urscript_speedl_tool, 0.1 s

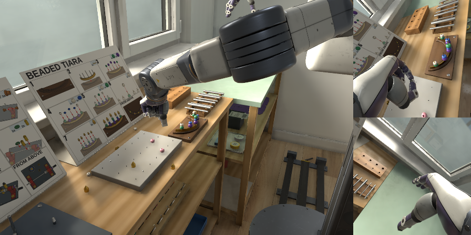R 280 119 1259, 0 100 0, -89 0 45, 96, tips 15 -12 123, 21 106 124, 4 106 125, -13 107 122, -28 104 102. L -48 400 770, 10 100 3, 29 0 -96, 0, tips 17 -35 106, 19 -55 108, 7 -45 63, -10 -42 56, -22 -42 51. Base. Camera 475, 0 44 90, 100 1 0

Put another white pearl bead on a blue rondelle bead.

speedl(in_tool([0.000, 0.000, 0.000, 0.00, 0.00, 0.00]), a=5) # right
rq_move(0) # right
set_thumb([0.000, 0.000, 0.000]) # right
set_index([0.000, 0.000, 0.000]) # right
set_middle([0.000, 0.000, 0.000]) # right
set_ring([0.000, 0.000, 0.000]) # right
set_little([0.000, 0.000, 0.000]) # right
speedl(in_tool([0.203, -0.045, -0.025, 0.00, -0.04, -0.56]), a=5) # left
rq_move(255) # left
set_thumb([0.000, 0.000, 0.000]) # left
set_index([0.000, 0.000, 0.000]) # left
set_middle([0.000, 0.000, 0.000]) # left
set_ring([0.000, 0.000, 0.000]) # left
set_little([0.000, 0.000, 0.000]) # left
set_base([0.000, 0.000, 0.00])
